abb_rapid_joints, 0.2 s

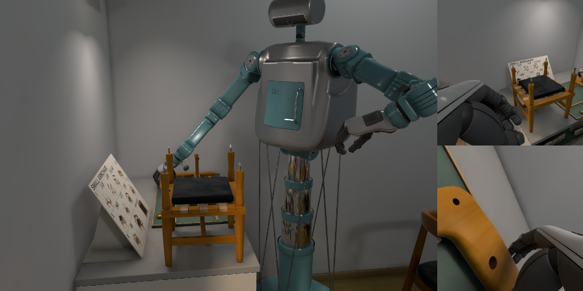R joints 14 44 -41 52 -4 -39 67, 354 -586 794, -20 -35 -91, 86 -51 1, 65, tips 15 7 124, 24 87 125, 6 87 125. L joints 46 64 -23 47 114 -100 -44, 404 493 1174, -29 -53 -80, -83 55 -6, 8, tips 15 -35 124, 24 -58 125, 6 -59 125. Torso joints 492. Base. Camera 1216 1009 1387, -59 -78 -22, -79 61 -1
T_ROB_R: MoveAbsJ [13.6,44.0,-41.2,51.9,-3.6,-38.5,66.7], vmax, fine, tool0;
T_ROB_R: g_MoveTo 65.4;
T_ROB_R: Set_thumb [14.7,6.6,124.3];
T_ROB_R: Set_index [23.6,86.8,125.1];
T_ROB_R: Set_middle [6.4,87.1,125.4];
T_ROB_L: MoveAbsJ [45.7,63.8,-23.1,47.0,113.6,-99.7,-43.8], vmax, fine, tool0;
T_ROB_L: g_MoveTo 8.2;
T_ROB_L: Set_thumb [14.9,-35.3,124.3];
T_ROB_L: Set_index [23.6,-58.3,125.1];
T_ROB_L: Set_middle [6.1,-58.5,125.4];
Set_torso [492.3];
Set_base [0.0,0.0,0.0];

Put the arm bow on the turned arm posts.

T_ROB_R: MoveAbsJ [13.5,44.1,-41.2,52.0,-3.6,-38.5,66.7], vmax, fine, tool0;
T_ROB_R: g_MoveTo 55.8;
T_ROB_R: Set_thumb [14.7,11.8,124.3];
T_ROB_R: Set_index [23.6,80.8,125.1];
T_ROB_R: Set_middle [6.4,82.1,125.4];
T_ROB_L: Set_thumb [14.8,-34.8,123.7];
T_ROB_L: Set_index [23.6,-58.5,125.1];
T_ROB_L: Set_middle [6.1,-58.9,124.8];
Set_base [0.1,0.0,0.0];
